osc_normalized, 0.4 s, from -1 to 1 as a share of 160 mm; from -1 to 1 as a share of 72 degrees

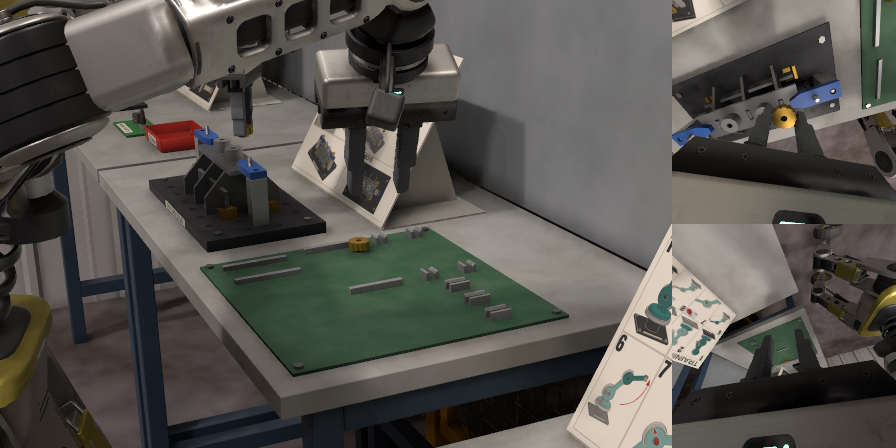R 398 -279 1129, -4 40 -92, -100 -8 1, 30. L 275 570 984, 0 -1 -100, -25 -97 1, 31. Base. Camera 294 -1198 1395, 7 95 -32, 100 -8 -4

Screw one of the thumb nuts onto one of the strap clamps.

[0.000, 0.000, 0.000, 0.000, 0.000, 0.000, 0.46, -0.211, 0.572, 0.019, 0.005, -0.001, 0.314, 0.98, 0.000, 0.000, 0.000]
